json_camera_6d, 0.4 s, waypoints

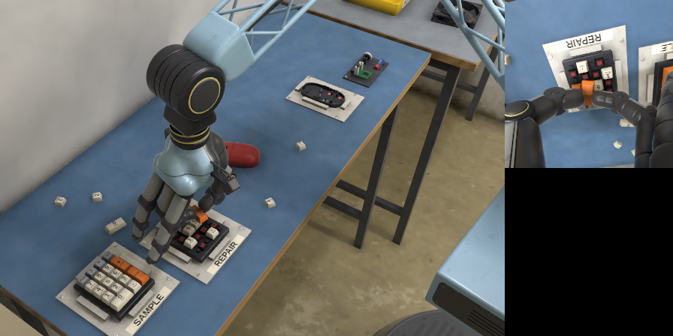R -97 78 921, -2 71 71, -75 46 -48, 8, tips 0 -18 158, 30 110 169, 0 13 160, -30 100 174. Base. Camera 780, 1 -70 -71
{"arm": {"position": [-0.097, 0.078, 0.921], "rotation": [0.660, 0.540, -0.522, -0.751, 0.457, -0.476], "gripper": 0.008, "thumb": [0.000, -0.018, 0.158], "index": [0.030, 0.110, 0.169], "middle": [0.000, 0.013, 0.160], "ring": [-0.030, 0.100, 0.174]}, "base": [0.000, 0.000, 0.000]}

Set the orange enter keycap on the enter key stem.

{"arm": {"position": [-0.070, 0.083, 0.937], "rotation": [0.835, 0.392, -0.387, -0.551, 0.587, -0.593], "gripper": 0.000, "thumb": [0.000, -0.014, 0.156], "index": [0.030, 0.111, 0.167], "middle": [0.000, 0.007, 0.158], "ring": [-0.030, 0.100, 0.174]}, "base": [0.000, 0.000, 0.000]}
